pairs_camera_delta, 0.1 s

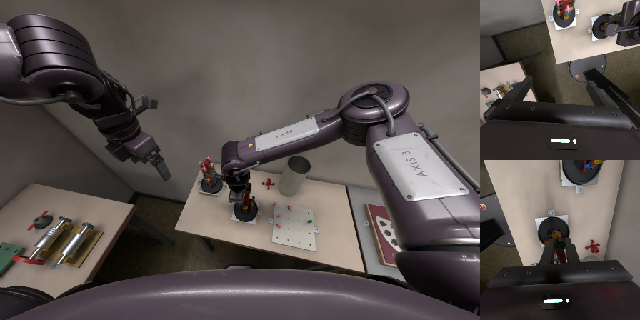R -1 142 654, 4 48 87, 19 -86 47, 21. L -246 18 438, 0 62 78, 87 38 -30, 110. Base. Camera 759, 0 -62 -78

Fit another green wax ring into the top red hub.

R: position x=+0 y=+3 z=+4 rotation rx=-0.1 ry=+0.0 rz=+0.0 grip=-1 | L: position x=+0 y=+0 z=+0 rotation rx=+0.0 ry=-0.1 rz=+0.1 | base forward=+0 left=+0 turn_left=+0.0
